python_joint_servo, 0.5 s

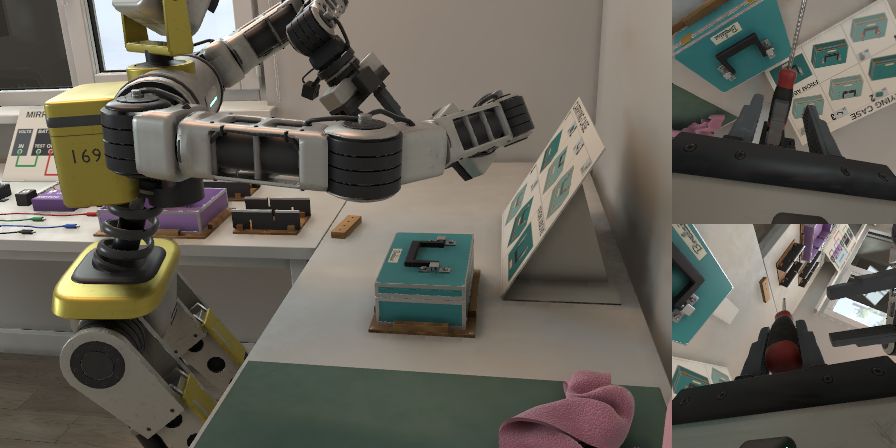R joints 85 26 -88 72 -30 76 155, 444 19 242, -46 77 -43, -62 7 78, 29. L joints 118 25 -95 126 79 -87 50, 395 39 286, 59 -2 -81, 65 62 45, 49. Torso joints 350. Base. Camera 281 -1114 552, 1 94 -34, 100 -3 -6
right.servo_j([1.492, 0.455, -1.543, 1.256, -0.521, 1.321, 2.707])
right.gripper.move(0.029)
left.servo_j([2.058, 0.428, -1.658, 2.203, 1.380, -1.512, 0.877])
left.gripper.move(0.049)
torso.move(0.350)
base.move(0.000, 0.000, 0.000)

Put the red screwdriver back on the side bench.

right.servo_j([1.490, 0.459, -1.542, 1.259, -0.517, 1.318, 2.710])
right.gripper.move(0.000)
left.servo_j([2.016, 0.424, -1.698, 2.180, 1.317, -1.485, 0.868])
